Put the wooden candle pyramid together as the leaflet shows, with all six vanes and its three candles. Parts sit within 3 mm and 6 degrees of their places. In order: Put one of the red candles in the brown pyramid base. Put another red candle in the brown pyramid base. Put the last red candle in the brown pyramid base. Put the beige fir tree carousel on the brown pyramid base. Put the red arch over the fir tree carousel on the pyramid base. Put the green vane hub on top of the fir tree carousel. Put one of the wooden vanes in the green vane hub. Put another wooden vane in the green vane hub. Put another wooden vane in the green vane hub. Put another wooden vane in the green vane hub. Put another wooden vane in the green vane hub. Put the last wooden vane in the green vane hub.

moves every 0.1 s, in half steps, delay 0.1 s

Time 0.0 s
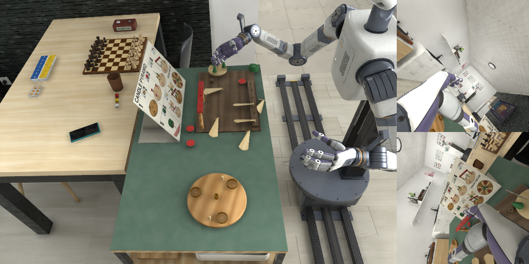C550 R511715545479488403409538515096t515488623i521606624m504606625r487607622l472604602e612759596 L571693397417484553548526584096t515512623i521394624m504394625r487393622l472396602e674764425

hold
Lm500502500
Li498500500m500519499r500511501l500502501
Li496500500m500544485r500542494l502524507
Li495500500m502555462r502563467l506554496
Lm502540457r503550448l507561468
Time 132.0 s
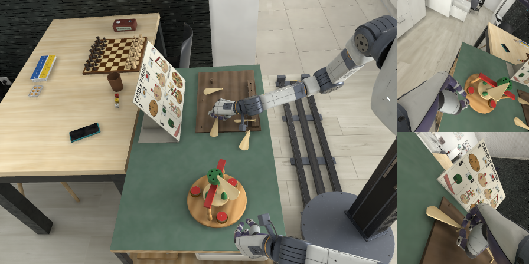C550 R498762493471589534408464515000t518537605i519555608m507543567r490540560l479540554e615716494 L517722345500557582586459529000t515463624i516443626m506456574r490460566l478461559e611658284

R499412487496478493500m500501498l500501499e489450578
R499398475494468490500t500502500r499501499l500501499e477428595
R501398459493460488500t500503500i500496498r499501499
R500404442494456486500
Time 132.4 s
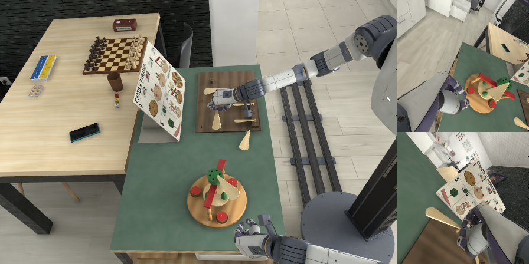C550 R498743488470591527405469498000t518537605i519554608m507544565r490541558l478541553e613706508 L517722345500557582587459529000t515463624i516443626m506456574r490460566l478461559e611658284

R499410429496454484500i501496498r500501499
R498418418497452482500
R497430414497450481500
R496436410497448481500
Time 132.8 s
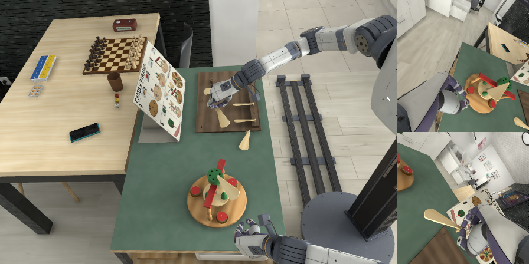C550 R499725472474595515408480465000t517538606i519554608m507544565r490542557l478541552e602688523 L517722345500557582586459529000t515463624i516443626m506456574r490460566l478461559e611658284

R499446408499450481500
R497452406501450482500
R496460403502450484500
R496464397504448485500
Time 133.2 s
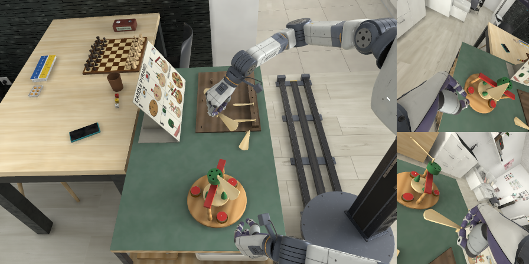C550 R499714452483598508425492434000t517538606i519554608m507544565r490542557l478541552e585677522 L517722345500557582586459529000t515463624i516443626m506456574r490460566l478461559e611658284

R497468393507448483500
R497474391509450484500
R498478387508450486500
R499484385510452488500
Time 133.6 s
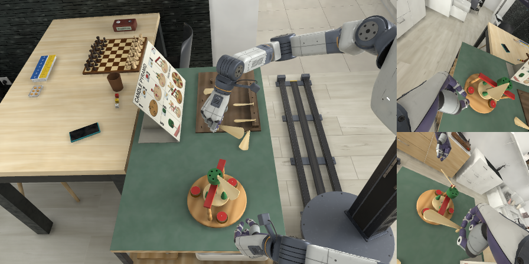C550 R499708429492599509456504410000t517538606i519554608m507544565r490542557l478541552e568681506 L517722345500557582586459529000t515463624i516443626m506456574r490460566l478461559e611658284

R499492384511454491500
R499502384511456491500
R500512390510462493500
R500522404510468494500
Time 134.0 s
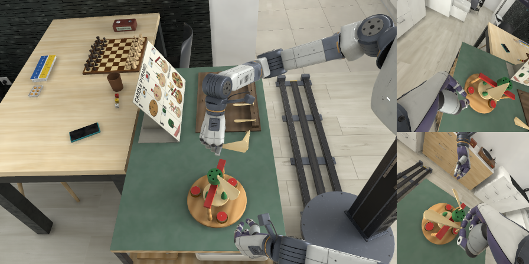C550 R499707404496599515489514402000t517538606i519554608m507544565r490542557l478541552e553681482 L517722345500557582586459529000t515463624i516443626m506456574r490460566l478461559e611658284

R500532434507476498500
R501538461504486499500
R500538484502494501500t502503498
R501530496500498500500
